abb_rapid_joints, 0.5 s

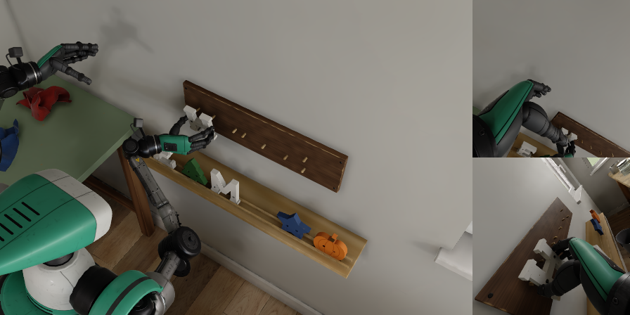R joints 73 -9 -59 75 -43 -105 155, 662 23 257, 100 -1 -9, -1 -100 0, 79, tips 15 2 125, 21 96 126, 4 97 126, -13 92 122, -28 94 108. L joints 91 63 -16 117 73 -80 98, 493 236 524, 56 -76 -34, -83 -55 -13, 96, tips 15 12 123, 21 -106 124, 4 -106 125, -13 -107 122, -28 -104 102. Torso joints 171. Base. Camera -155 -667 1428, 52 35 -78, 55 -83 0
T_ROB_R: MoveAbsJ [73.0,-9.1,-58.5,75.3,-42.6,-105.4,154.7], vmax, fine, tool0;
T_ROB_R: g_MoveTo 79.4;
T_ROB_R: Set_thumb [15.0,1.7,124.9];
T_ROB_R: Set_index [21.3,95.7,125.9];
T_ROB_R: Set_middle [3.9,96.5,125.7];
T_ROB_R: Set_ring [-12.5,91.6,122.2];
T_ROB_R: Set_little [-27.7,93.7,107.5];
T_ROB_L: MoveAbsJ [90.7,63.2,-16.5,116.7,72.6,-80.4,98.4], vmax, fine, tool0;
T_ROB_L: g_MoveTo 96.0;
T_ROB_L: Set_thumb [15.0,12.0,123.1];
T_ROB_L: Set_index [21.1,-105.6,124.2];
T_ROB_L: Set_middle [4.0,-106.2,125.3];
T_ROB_L: Set_ring [-12.6,-106.9,121.5];
T_ROB_L: Set_little [-28.1,-104.4,102.2];
Set_torso [171.4];
Set_base [0.0,0.0,0.0];

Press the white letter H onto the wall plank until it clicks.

T_ROB_R: MoveAbsJ [75.9,-9.8,-60.1,72.6,-39.1,-105.6,156.2], vmax, fine, tool0;
T_ROB_R: g_MoveTo 64.9;
T_ROB_R: Set_thumb [15.4,15.5,125.9];
T_ROB_R: Set_index [21.1,86.9,127.0];
T_ROB_R: Set_middle [4.0,92.6,125.8];
T_ROB_R: Set_ring [-12.5,91.6,121.4];
T_ROB_R: Set_little [-28.2,94.3,107.3];
T_ROB_L: MoveAbsJ [90.8,63.1,-16.5,116.7,72.6,-80.5,98.3], vmax, fine, tool0;
Set_base [0.1,0.0,0.0];
